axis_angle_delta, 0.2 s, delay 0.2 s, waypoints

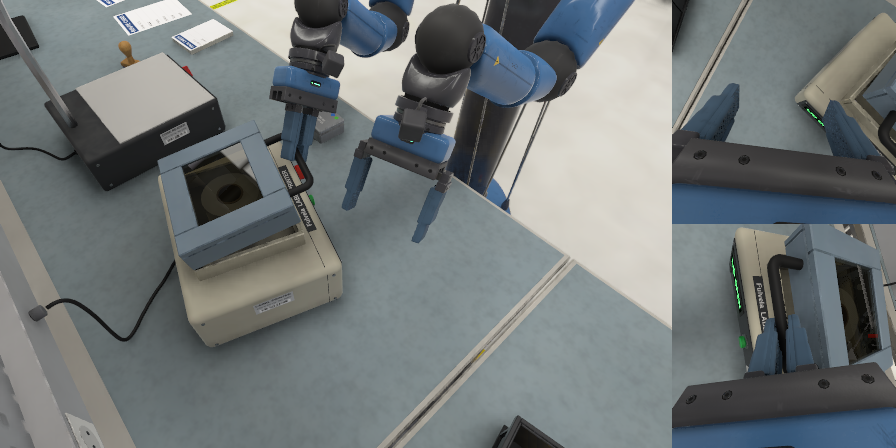R 654 -116 1049, 66 19 -73, 72 -45 53, 12. L 698 74 1069, 58 2 -82, 5 -100 1, 94. Camera 1010 222 1509, -48 -35 -80, -57 82 -2

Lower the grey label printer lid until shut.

right position: -0.4 0.4 -3.4; rotation: 0.74 0.67 0.00 2.2; gripper: 0.0
left position: 0.2 0.2 -0.1; rotation: 0.39 0.61 0.69 0.3
